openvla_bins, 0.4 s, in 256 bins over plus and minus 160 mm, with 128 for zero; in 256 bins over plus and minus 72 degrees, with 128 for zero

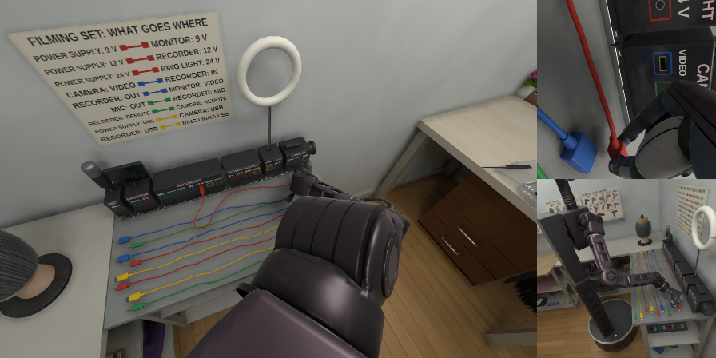R 159 -3 852, 58 26 77, -38 -74 55, 1, tips 10 29 104, 13 48 105, 6 37 56, -8 34 50, -17 33 46. Base. Head -59 52. Camera 697, 0 -61 -79

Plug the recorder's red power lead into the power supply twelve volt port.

114 107 86 128 112 108 0 128 126 129 128 131 129 128 128 127 128 129 127 128 129 127 128 128 128 128 128
